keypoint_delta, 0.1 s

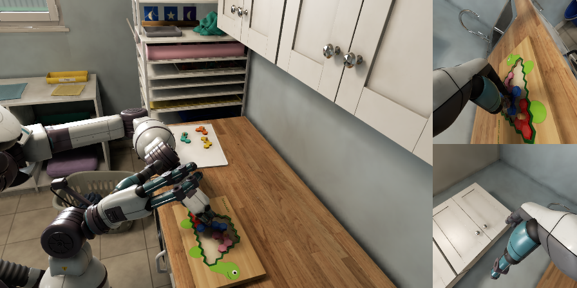R -77 392 513, 66 -19 73, 61 -42 -67, 119, tips 21 -14 152, 30 130 154, 6 130 155. L 3 733 697, 39 89 23, -63 8 77, 0, tips 21 -43 153, 24 -71 155, 9 -55 79. Camera 803, 3 53 85, 100 -5 0

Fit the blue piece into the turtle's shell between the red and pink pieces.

R500500500t500500500i500500500 L499506501498500503504500496t501491497i501509497m500500500
